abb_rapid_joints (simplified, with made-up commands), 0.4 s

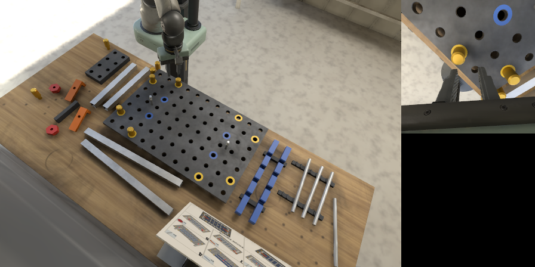R joints -21 16 32 125 -14 44 8, 296 293 103, 0 -3 -100, 81 -58 2, 31. Torso joints 521. Base. Camera 837 715 807, -44 -21 -87, -54 84 7
MoveAbsJ [-21.2,16.0,31.8,124.6,-13.9,44.0,8.1], v10, fine, tool0;
g_MoveTo 30.8;
Set_torso [520.5];
Set_base [0.0,0.0,0.0];

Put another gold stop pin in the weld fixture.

MoveAbsJ [-15.1,12.9,33.5,128.8,-15.2,46.0,-10.9], v150, fine, tool0;
